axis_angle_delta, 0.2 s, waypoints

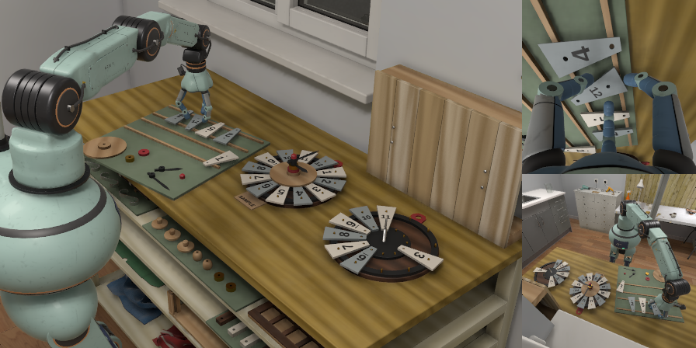R 585 384 36, 0 0 -100, 87 -49 0, 51, tips 0 -34 147, 29 16 147, -29 16 146. Base. Camera -417 -1281 974, 51 69 -51, 80 -60 0

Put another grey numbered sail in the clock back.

position: 0.0 0.1 -0.8; rotation: 0.33 -0.91 0.23 0.1; gripper: 5.0; thumb: 0.0 0.0 0.0; index: 0.0 0.0 0.0; middle: 0.0 0.0 0.0
base: 0.0 0.0 0.0
